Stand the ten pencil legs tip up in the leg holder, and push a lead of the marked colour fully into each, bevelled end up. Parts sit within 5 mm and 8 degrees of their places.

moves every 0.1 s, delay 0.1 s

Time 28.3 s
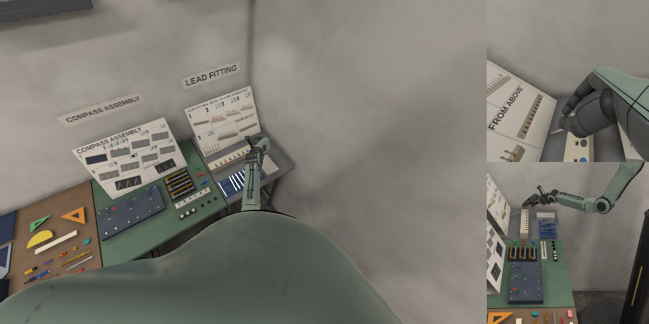C556 R514696425463559572591507541000t519543649i521570650m508553583r486549577e502655283 E514556

R494504512475500485500t500499500
R494507512476500486500m500500503
R495510510480500488500m499500503
R495512509485501491500
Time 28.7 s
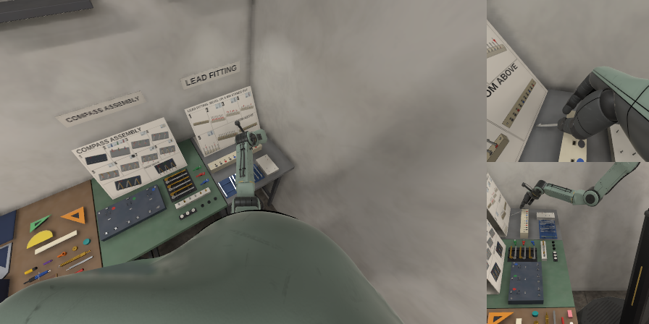C556 R512699429480588544592501540002t519541649i521571651m508553587r486548580e499645302 E514556

R495513507488501493500m500500502
R497510506490501494500
R498508504492501495500
hold
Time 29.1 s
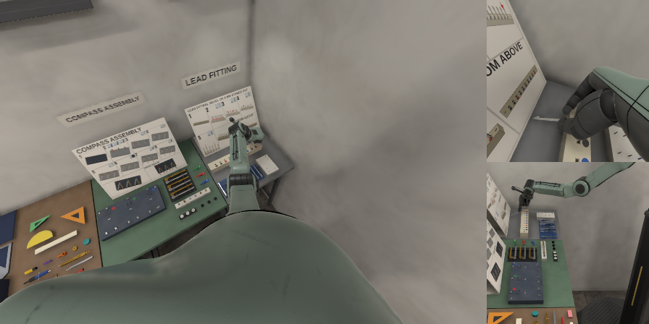C556 R510705431491596526592498539002t519541649i521571651m508553590r486548580e495632317 E514556

hold
hold
hold
R499504501
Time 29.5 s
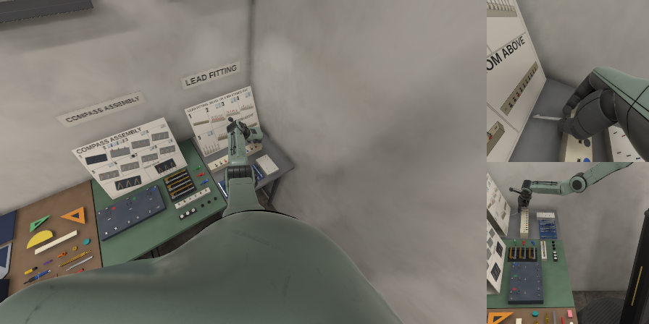C556 R510705432494597523592497538002t519541649i521571651m508553590r486548580e494629320 E514556

R499508502
R499509502
R500508501
R500504501
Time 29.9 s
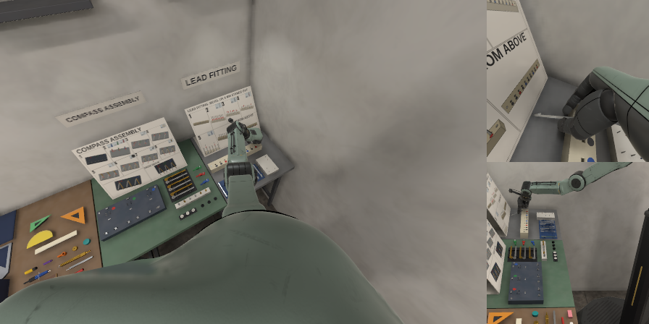C556 R510708432493597523592497538002t519541649i521571651m508553590r486548580e494626322 E514556

R500501500
hold
Rt500502500i500497500
Rt500506500i501494500
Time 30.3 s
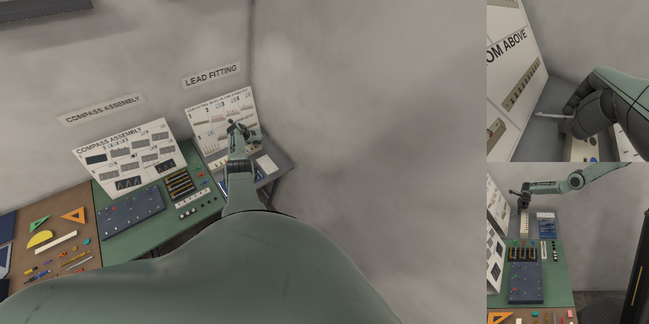C556 R510709432493597523592497538002t519541649i521571651m508553590r486548580e494625324 E514556

Ri501494500
Rt500505500i501493500
Rt500502499i500496499
Rt501506498i501493498m500500498r500500499
